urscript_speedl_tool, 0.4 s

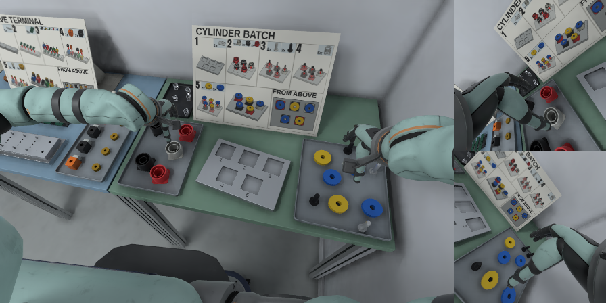R 230 458 273, 0 100 0, 11 0 99, 81, tips 13 -10 103, 20 89 104, 5 90 105. L -194 511 426, 0 100 0, -6 0 -100, 75, tips 13 4 105, 18 -83 105, 3 -84 105. Base. Camera 661, -7 83 55, 100 8 0

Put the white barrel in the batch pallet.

speedl(in_tool([0.001, -0.001, -0.001, 0.00, 0.00, 0.00]), a=5) # right
rq_move(0) # right
set_thumb([0.000, 0.000, 0.000]) # right
set_index([0.000, 0.000, 0.000]) # right
set_middle([0.000, 0.000, 0.000]) # right
speedl(in_tool([-0.066, -0.012, 0.166, -0.01, 0.00, -0.08]), a=5) # left
rq_move(16) # left
set_thumb([0.000, 0.000, 0.000]) # left
set_index([0.000, 0.000, 0.000]) # left
set_middle([0.000, 0.000, 0.000]) # left
set_base([0.000, 0.000, 0.000])
